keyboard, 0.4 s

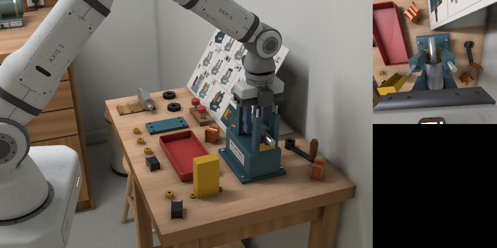R 160 577 998, 0 100 0, 95 0 32, 40. Base. Camera 1551, -1 49 87, 100 3 0

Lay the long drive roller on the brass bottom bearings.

> f9 w1 x40
